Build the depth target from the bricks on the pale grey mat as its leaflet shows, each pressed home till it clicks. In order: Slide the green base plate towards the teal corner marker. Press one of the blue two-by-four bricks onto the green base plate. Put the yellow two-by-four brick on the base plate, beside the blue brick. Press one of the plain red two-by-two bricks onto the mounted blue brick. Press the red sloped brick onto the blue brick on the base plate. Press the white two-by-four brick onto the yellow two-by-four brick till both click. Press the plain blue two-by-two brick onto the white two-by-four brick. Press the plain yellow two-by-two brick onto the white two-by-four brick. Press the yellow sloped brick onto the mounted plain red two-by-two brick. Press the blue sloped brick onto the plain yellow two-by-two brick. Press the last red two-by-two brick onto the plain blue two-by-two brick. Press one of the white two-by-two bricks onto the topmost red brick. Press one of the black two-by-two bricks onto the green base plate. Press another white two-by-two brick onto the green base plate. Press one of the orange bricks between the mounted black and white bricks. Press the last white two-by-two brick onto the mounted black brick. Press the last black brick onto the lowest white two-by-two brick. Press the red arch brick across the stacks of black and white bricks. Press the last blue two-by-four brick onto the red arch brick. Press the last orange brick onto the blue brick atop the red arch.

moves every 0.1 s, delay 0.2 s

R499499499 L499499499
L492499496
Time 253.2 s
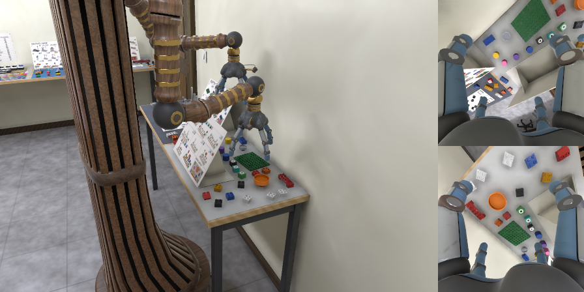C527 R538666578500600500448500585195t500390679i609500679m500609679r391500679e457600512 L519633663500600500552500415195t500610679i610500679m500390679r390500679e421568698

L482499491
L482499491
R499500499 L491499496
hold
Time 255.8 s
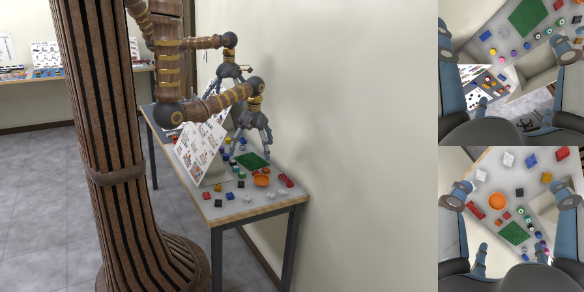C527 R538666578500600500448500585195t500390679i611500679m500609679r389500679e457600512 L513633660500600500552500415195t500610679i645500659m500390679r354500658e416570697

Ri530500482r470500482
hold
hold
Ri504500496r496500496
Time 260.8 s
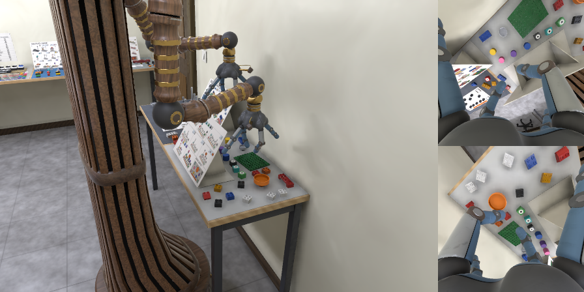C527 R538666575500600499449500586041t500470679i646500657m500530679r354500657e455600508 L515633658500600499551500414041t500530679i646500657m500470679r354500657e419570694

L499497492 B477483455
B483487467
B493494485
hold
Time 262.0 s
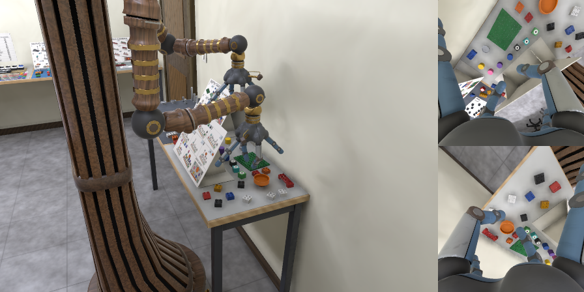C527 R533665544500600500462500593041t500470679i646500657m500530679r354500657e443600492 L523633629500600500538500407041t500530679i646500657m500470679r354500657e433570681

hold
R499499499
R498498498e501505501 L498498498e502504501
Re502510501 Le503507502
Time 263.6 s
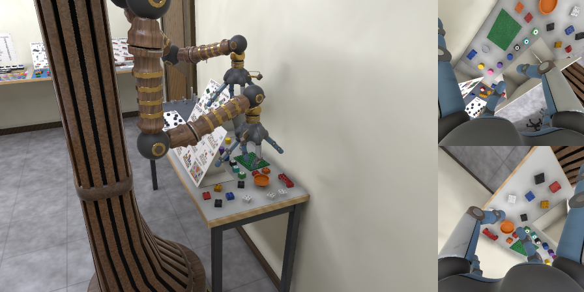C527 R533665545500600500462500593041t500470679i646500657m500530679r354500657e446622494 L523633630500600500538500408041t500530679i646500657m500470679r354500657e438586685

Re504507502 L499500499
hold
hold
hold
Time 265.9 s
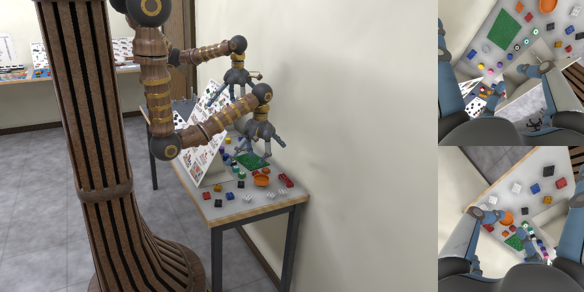C527 R542665553499600505446495584041t500470679i646500657m500530679r354500657e456625502 L523633630500600500538500408041t500530679i646500657m500470679r354500657e439589686

R513498500501494499500
R513498498500494499500
R512499497500494499500
R512499496500494499500e514498498
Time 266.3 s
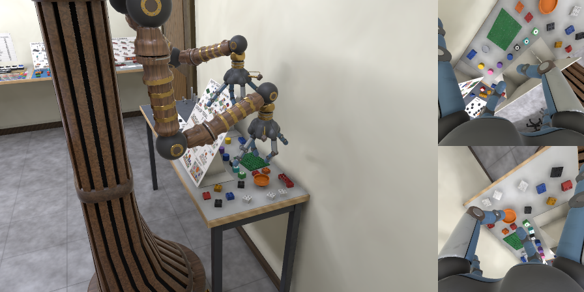C527 R548664554499600505438495578041t500470679i646500657m500530679r354500657e461625503 L523633630500600500538500407041t500530679i646500657m500470679r354500657e439589686

R512499495499494499500
R514500492499493499500
R515501490499492499500
R513501490499494499500e516498493
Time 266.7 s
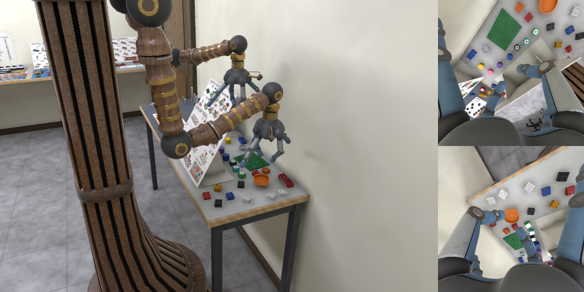C527 R552664553500600505432496573041t500470679i646500657m500530679r354500657e465624503 L523633630500600500538500407041t500530679i646500657m500470679r354500657e439588686

R510501492499495500500
R509501490498496500500
R506501491498496499500
R504501493499497499500e507499495
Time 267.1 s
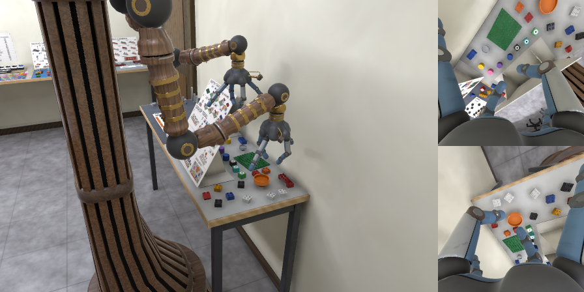C527 R558664549500600503425498566041t500470679i646500657m500530679r354500657e470624501 L523633630500600500538500408041t500530679i646500657m500470679r354500657e439588686

R504501493499497500500e509499493
R504501493e508498495
R503500495500498500500e506498496
R502500496
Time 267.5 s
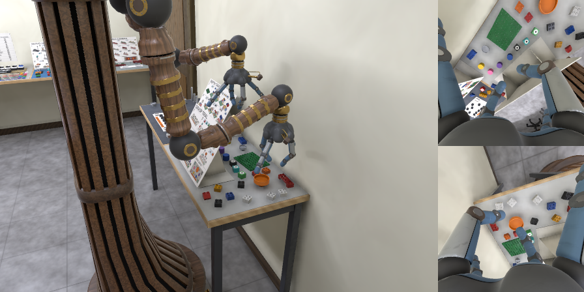C527 R561665545500600500422500562041t500470679i646500657m500530679r354500657e472623499 L523633630500600500538500408041t500530679i646500657m500470679r354500657e439588686

hold
hold
R499499499
hold
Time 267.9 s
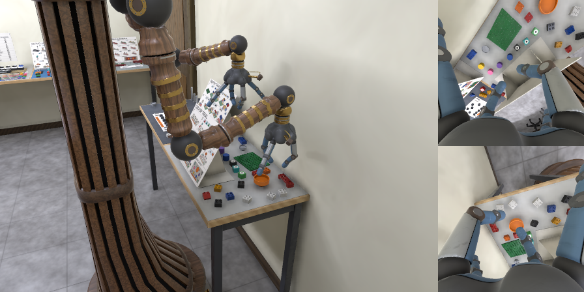C527 R562665544500600500421500561041t500470679i646500657m500530679r354500657e472623498 L523633630500600500538500407041t500530679i646500657m500470679r354500657e439588686

hold
R499499498
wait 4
Re507499493
Re509498489
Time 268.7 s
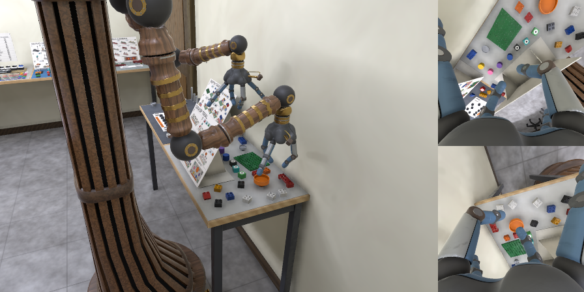C527 R562665544500600500421500561041t500470679i646500657m500530679r354500657e472623498 L523633630500600500538500407041t500530679i646500657m500470679r354500657e439588686

Re509498489
Re509498489
Re511497487
Re512496485
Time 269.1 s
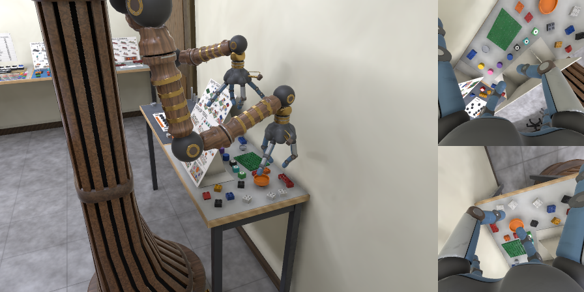C527 R562665544500600500421500561041t500470679i646500657m500530679r354500657e474623494 L523633630500600500538500408041t500530679i646500657m500470679r354500657e439589686

Re513496484
Re514495483
Re515494481
Re517493480
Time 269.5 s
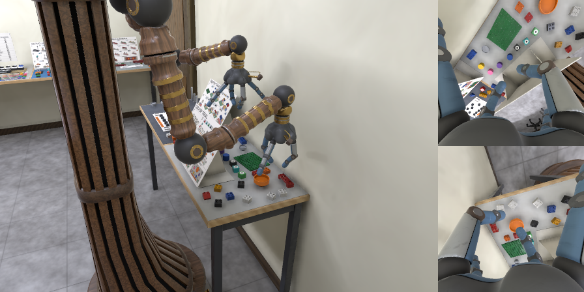C527 R562665544500600500421500561041t500470679i646500657m500530679r354500657e478622487 L523633630500600500538500408041t500530679i646500657m500470679r354500657e439589686

Re518492478
R499499499500499500500e519490478
R499499499e520489478
Re521488477
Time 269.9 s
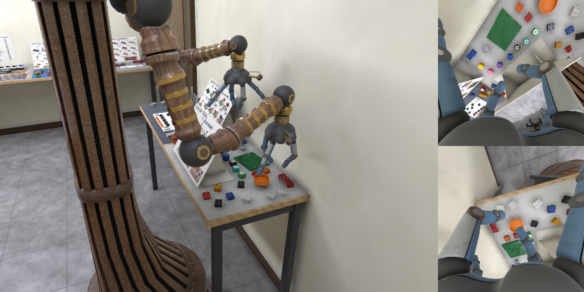C527 R562665544500600500421500561041t500470679i646500657m500530679r354500657e484618478 L523633630500600500538500408041t500530679i646500657m500470679r354500657e439588686

Re522486477
Re522485478
Re523484479
Re523483480
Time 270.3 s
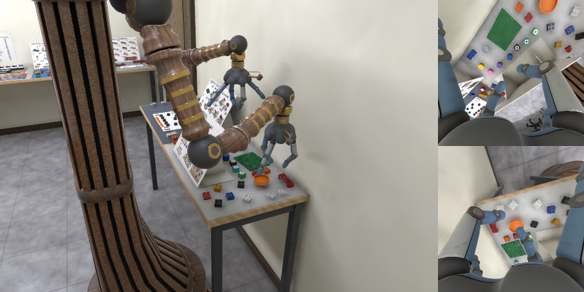C527 R562665544501600499421501561041t500470679i646500657m500530679r354500657e492613468 L523633630500600500538500407041t500530679i646500657m500470679r354500657e439588686

Re517487487
hold
hold
R494503506499496501500 L491500504e495492510
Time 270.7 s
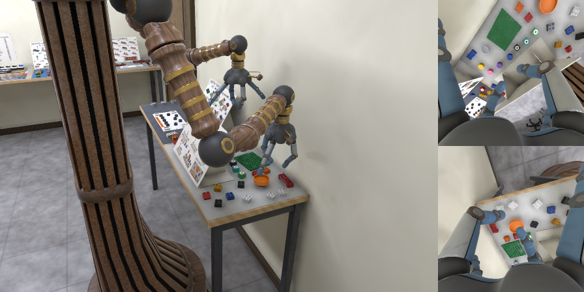C527 R562665544500600499421501561041t500470679i646500657m500530679r354500657e499608462 L523633630500600500538500407041t500530679i646500657m500470679r354500657e439588686

R490508514498491502500 L481500509e487486519
R485512523496486503500 L472500516e474491518
R480514530494481503500 L464500520e463498514
R476518536493477503500 L457501523e454499512
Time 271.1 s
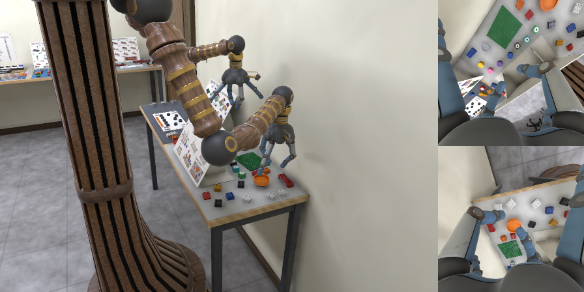C527 R559668548498600497415500553041t500470679i646500657m500530679r354500657e503607465 L518633632500600500538500407041t500530679i646500657m500470679r354500657e432585692

R474520540493475502500e523495537 L453501525e448497512
R473521540493474501500e518497541 L452501525e446494510
R474520538493475501500e518496542 L453501524e447492509
R475519536493476500500 L453501525e446488507
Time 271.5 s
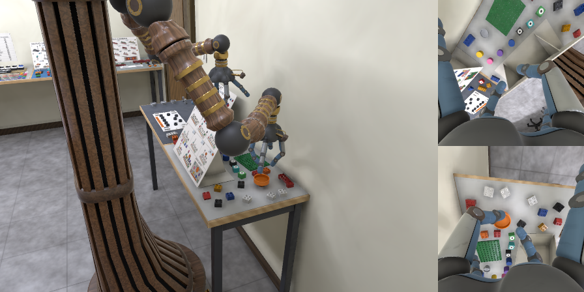C527 R549677564497599485402500519041t500470679i646500657m500530679r354500657e513605480 L499634643501600500538499407041t500530679i646500657m500470679r354500657e408584697

R476519535493477499500 L451501527e441484504
R478518532494479499500 L448501527e436480501
R481514526495482499500 L446501528e434477497
R485510520497487499500 L448501526e437475493
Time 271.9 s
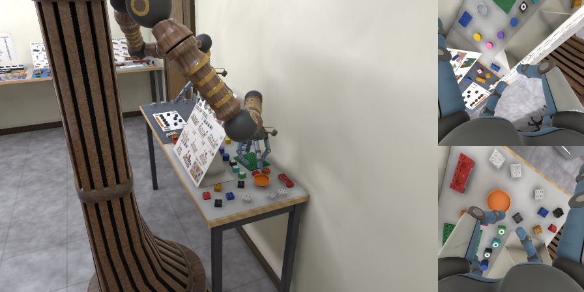C527 R538686581504596472402499482041t500470679i646500657m500530679r354500657e519602500 L477635655501600500538500407041t500530679i646500657m500470679r354500657e379577699

R490507513499491499500 L453501523e444475491
R495504506500495499500 L460500520e455470495
R498501501 L468500516e469458505
L476500512e481455511
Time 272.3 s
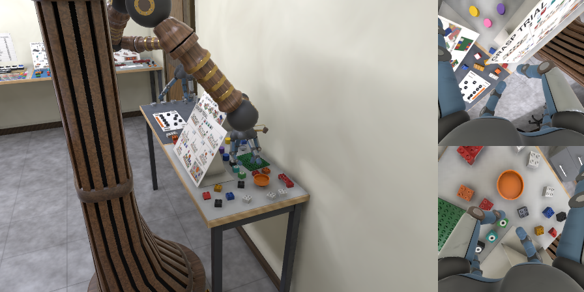C527 R532690589511594468407499464041t500470679i646500657m500530679r354500657e520601509 L455636666501600500538500407041t500530679i646500657m500470679r354500657e353564695

L484500508e489466509
L490499504e494481504
L495499501e498492502
L498499499
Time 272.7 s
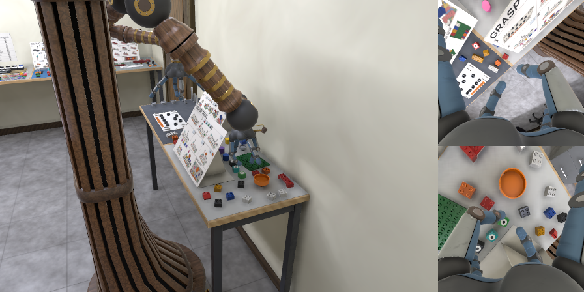C527 R533690589512594469407499464041t500470679i646500657m500530679r354500657e520601509 L446636672500600500538500407041t500530679i646500657m500470679r354500657e346549698

hold
hold
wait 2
L500499498
L501499498
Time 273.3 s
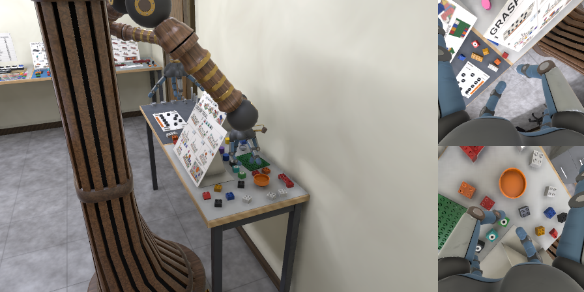C527 R532690589512594469407500464041t500470679i646500657m500530679r354500657e520601509 L445636672500600500538500408041t500530679i646500657m500470679r354500657e346549698

hold
hold
hold
R503508499500499499500
R505516499
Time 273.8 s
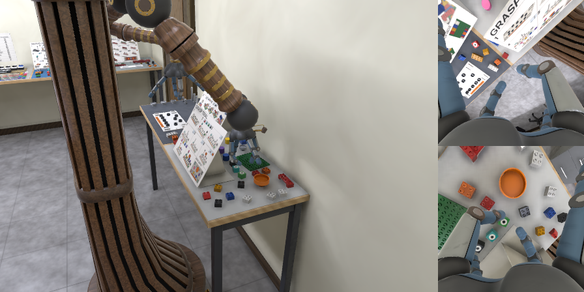C527 R532690589512594469407500464041t500470679i646500657m500530679r354500657e520601509 L446636672500600500538500407041t500530679i646500657m500470679r354500657e346549698

R503515499
R501510499500500500500
R500506499
R499503498
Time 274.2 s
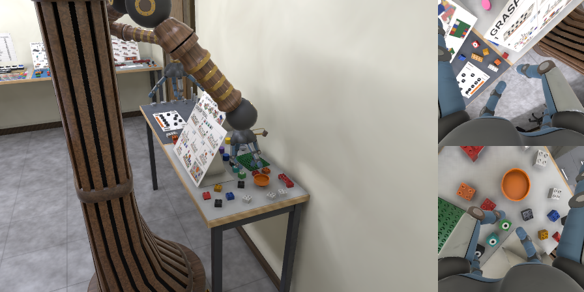C527 R534696589512594468407500463041t500470679i646500657m500530679r354500657e519601511 L446636672500600500538500407041t500530679i646500657m500470679r354500657e346549698

R497501497
R495500496
R493500495
R491500493
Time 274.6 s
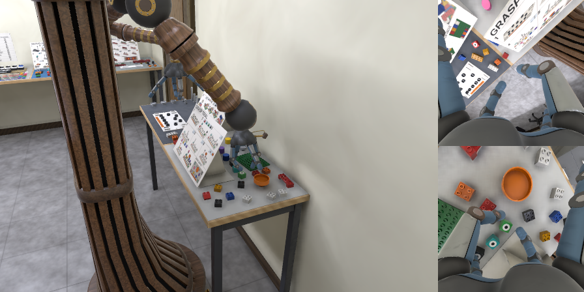C527 R533698589512594469407500463041t500470679i646500657m500530679r354500657e519602511 L446636672500600500538500407041t500530679i646500657m500470679r354500657e346549698

R489500492
R489500492
R492500494r501500501
R495500496
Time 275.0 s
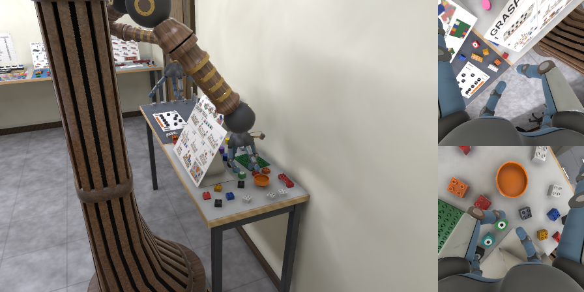C527 R529698586512594469407500463041t500470679i646500657m500530679r353500657e517603507 L446636672500600500538500407041t500530679i646500657m500470679r354500657e346549698

R497500497
hold
Rr501501501
hold
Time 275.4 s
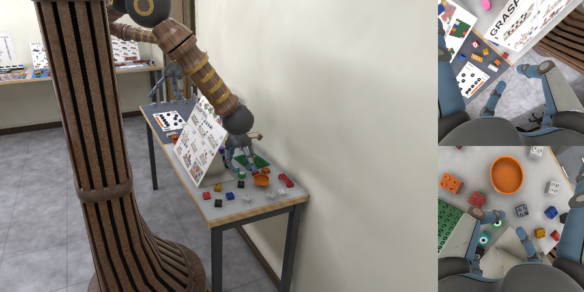C527 R528698585512594469407500463041t500470679i646500657m500530679r353500657e516604506 L446636672500600500538500408041t500530679i646500657m500470679r354500657e346549698

hold
Rr502501501
R500495499t500499500m500502500
R500487499r501500500
R505487507502499501500
R512494520506497502500
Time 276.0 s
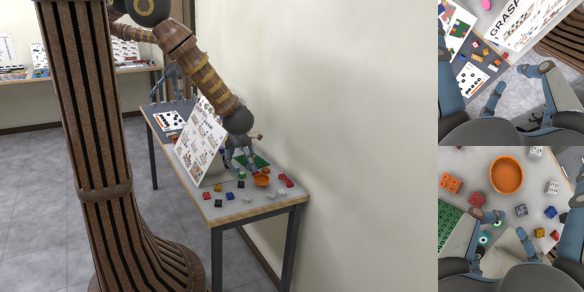C527 R528696585512594469407500463042t500469679i646500657m500531679r355501658e517603506 L446636672500600500538500408041t500530679i646500657m500470679r354500657e346549698

R519503531509496504500
R524509540511495505500
R526512541512494505500r500500501 L499500499
R524512538513494505500
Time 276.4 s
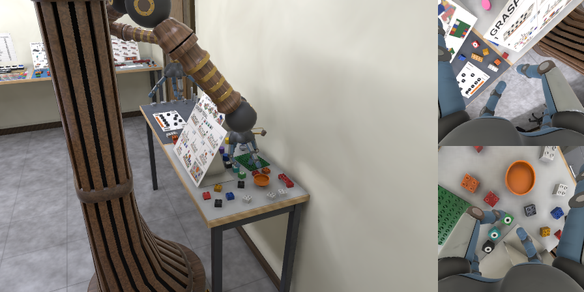C527 R534696596509597478409499459044t500469679i646500657m500532679r355500657e520600512 L446636672500600500538500407041t500530679i646500657m500470679r354500657e346549698

R520511532512495505500r500500501 L499499498
R517508526509497504500
R512506519507498502500
R507504513506498501500r499500499
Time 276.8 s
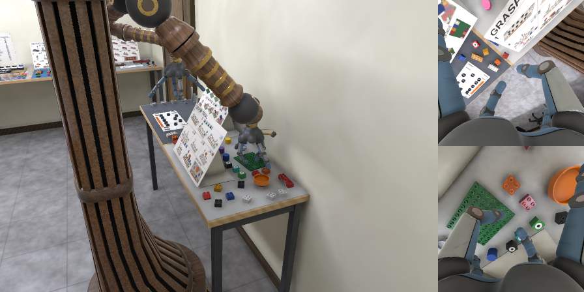C527 R544701613502600494413498452044t500469679i646500657m500532679r354500658e522597522 L446636672500600500538500407041t500530679i646500657m500470679r354500657e346549698

R504502507
R502500501502500500500
R500499499
hold
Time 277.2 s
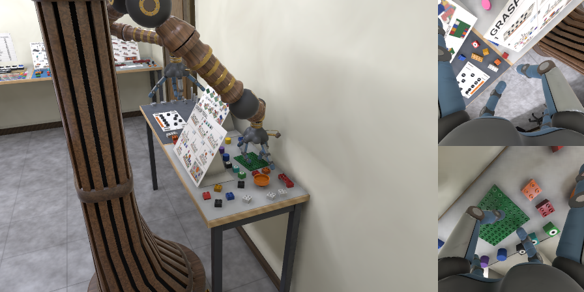C527 R547703619500600499414500450044t500469679i646500657m500532679r355500659e522596524 L446636672500600500538500408041t500530679i646500657m500470679r354500657e346549698

hold
R499508499
R499515500
R499514499
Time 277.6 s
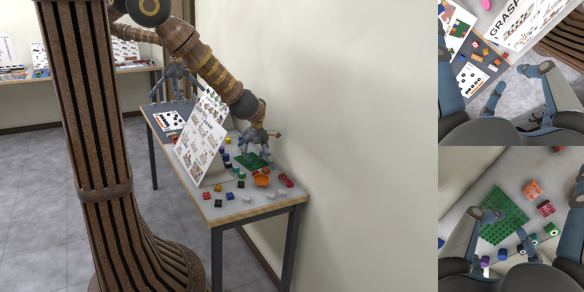C527 R547703619500600500413500450044t500469679i646500657m500532679r355500659e522596524 L446636672500600500538500408041t500530679i646500657m500470679r354500657e346549698

R500510499
R500506498
R499503498t500499500
R498503497500499500500
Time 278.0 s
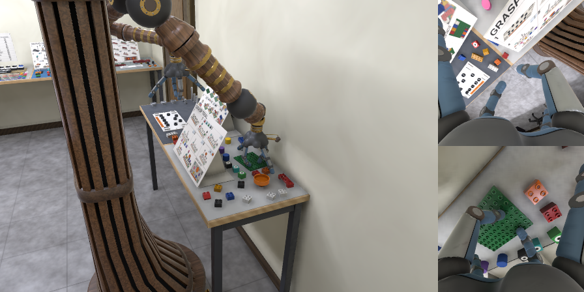C527 R547709619500600500413500450042t500470678i646500657m500531679r355500659e520597527 L446636672500600500538500408041t500530679i646500657m500470679r354500657e346549698

R497503495500498500500t500498501
R495503493500497500500t500498501
R492503490500496500500
R490503487499495501500m501503502
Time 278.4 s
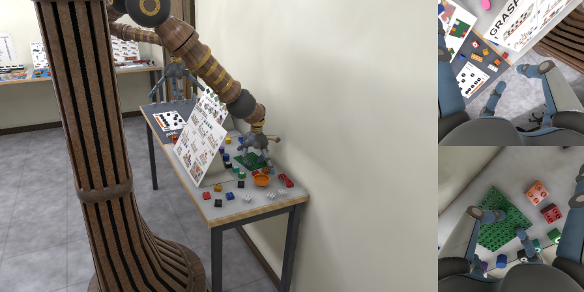C527 R547709618501600501415501447042t500468679i646500657m499530678r355500659e520597525 L446636672500600500538500408041t500530679i646500657m500470679r354500657e346549698

R490503486499494501500m501504502
R492503488499494501500m501504502
R493503490499496501500m501505502
R494503493
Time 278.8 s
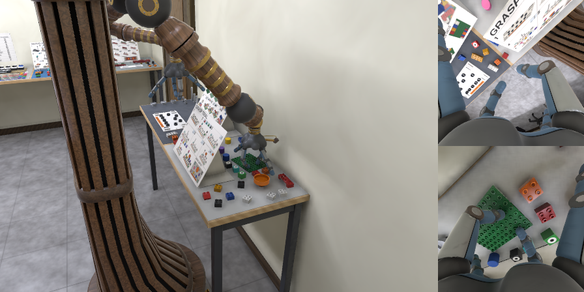C527 R544709614501600501419501441042t500468679i646500657m500529678r355500659e520599520 L446636672500600500538500407041t500530679i646500657m500470679r354500657e346549698

R495503494500498501500m501506502
R496501495m501507502
R497498496m501507503
R499490498499500500500m501507503
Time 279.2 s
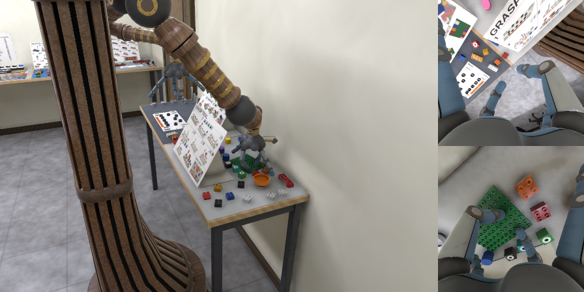C527 R542709612500600501421501438042t500468679i646500657m500529678r355500659e519600517 L446636672500600500538500408041t500530679i646500657m500470679r354500657e346549698

R500484499
R500488498m500499500
Rt500501500m500497499
Rm499496498
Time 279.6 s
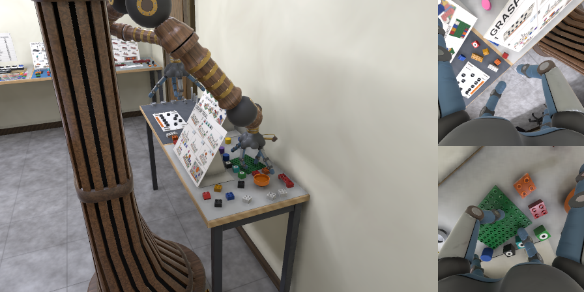C527 R542705612500600500421501438049t500468679i646500657m501536681r355500659e520600515 L446636672500600500538500407041t500530679i646500657m500470679r354500657e346549698

hold
R499498499t500501500m500497499e504496502 L501500499501501500500
R499491496t500501500 L506500498501505499500e512491511
R499484491m500498500 L513501497500509499500e519488517
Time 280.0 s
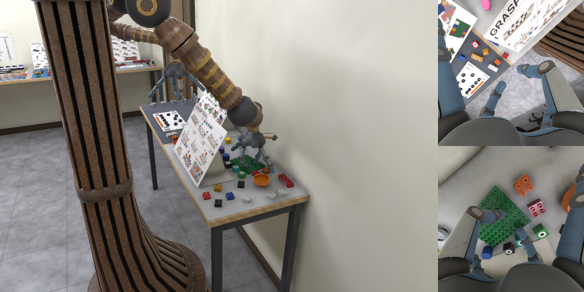C527 R542705612500600500421500438044t500469679i646500657m500532679r355500659e521599515 L446636672500600500537500407041t500530679i646500657m500470679r354500657e347549699

R496482479 L521502496500515498500
R494482468 L527502495501520497500
R493485458e502501458 L532502495501523496500
R491488452e501499454 L536503495500525496500
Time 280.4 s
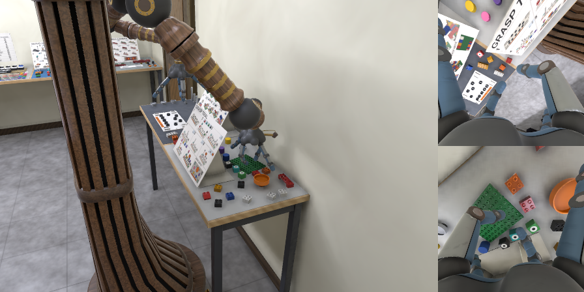C527 R541697604501600501421501438041t500469679i646500657m500530679r355500659e521600504 L455637671503600501516500401041t500530679i646500657m500470679r354500657e357546706

R491491450 L537504496500526496500
R491493449 L538504496500527496500
R491493447 L539504496499528496500e542493514
R490493444 L541505496498529495500e542490513
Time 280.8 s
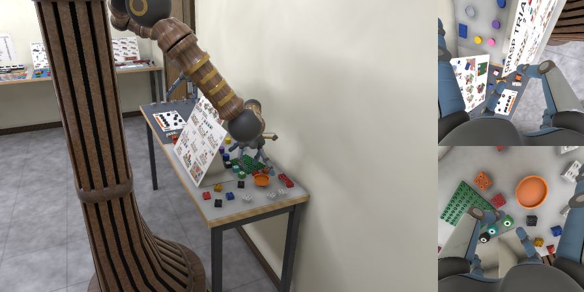C527 R537693582501600501421502438041t500469679i646500657m500530679r355500659e519600481 L472639669508600498475500403041t500530679i646500657m500470679r354500657e374544713

R490494442 L542510494498529495500
R490494442 L541520492497529495500
R491494442 L541530490497529496500
R490494442e488481452 L540537490496528496500
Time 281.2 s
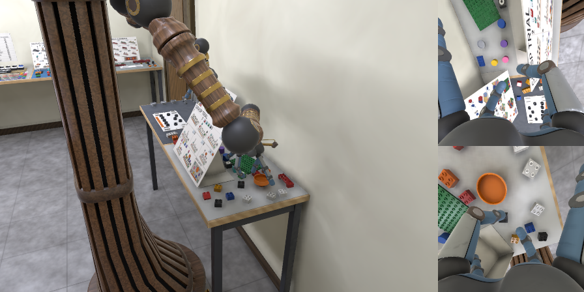C527 R533690558501600501421502438041t500469679i646500657m500530679r355500659e514596457 L491645667511599490435500424041t500530679i646500657m500470679r354500657e394543718

R490494445e486481455 L539540490496527496500
R491494449e487479460 L538541489496527496500
R493495456e489480467 L536543489495526497500
R494497465e491484475 L535545490495525498500
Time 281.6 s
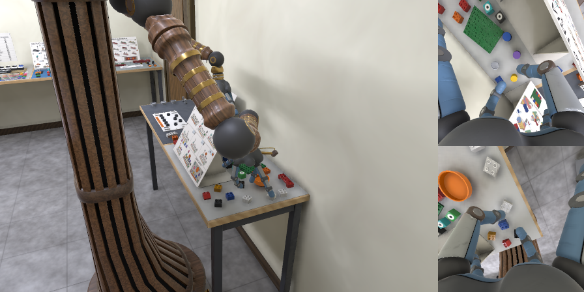C527 R529687534501600501421501438041t500469679i646500657m500530679r355500659e508587436 L509663662509597479409500459041t500530679i646500657m500470679r354500657e416550715

R495498474e493488482 L532544491496524498500
R497498482 L529540491497521499500
R497498490 L524534493497518499500
L519528494498514499500
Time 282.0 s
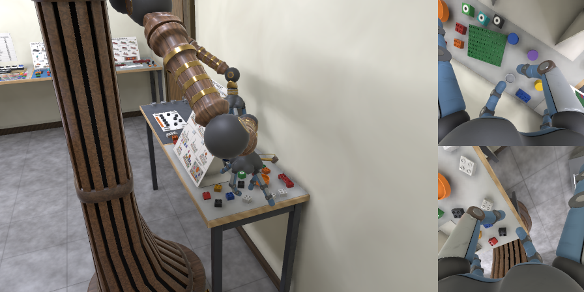C527 R527686522500600501421501438041t500469679i646500657m500530679r355500659e504581426 L524682658501595469400499496041t500530679i646500657m500470679r354500657e437562706

R499499499 L513521496499510499500
L508513497500507499500
L504507498500504500500
hold
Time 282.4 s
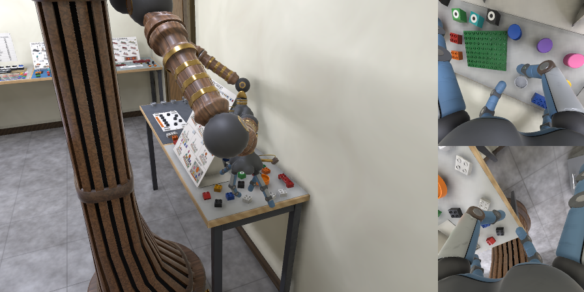C527 R527686521500600500421500438041t500469679i646500657m500530679r355500659e503580425 L531692655495594466401500513041t500530679i646500657m500470679r354500657e447569697

L499500500
hold
hold
hold
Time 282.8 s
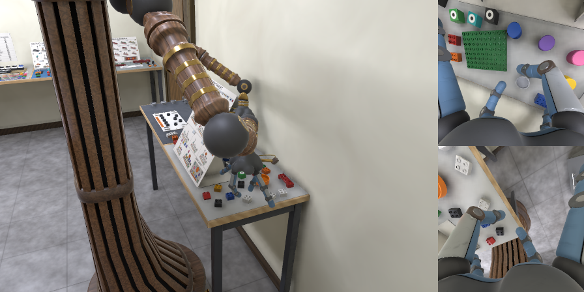C527 R527686521500600500421500438041t500469679i646500657m500530679r355500659e504580425 L531693655495594466401500515041t500530679i646500657m500470679r354500657e449570696

hold
R499500500 L498499501
hold
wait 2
L499507499
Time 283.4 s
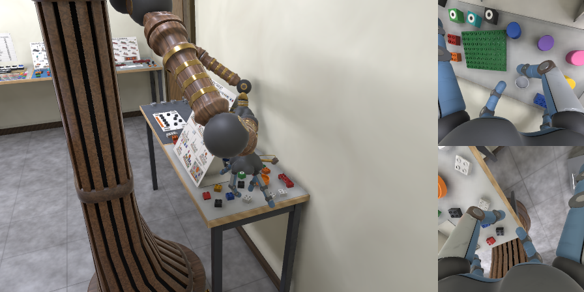C527 R527686521500600500421500438041t500469679i646500657m500530679r355500659e504580426 L531693656495594467401500515041t500530679i646500657m500470679r354500657e448570696

L499515499e506508491
L499515499e506508491
L500510500500500499500e504506494
L499506499
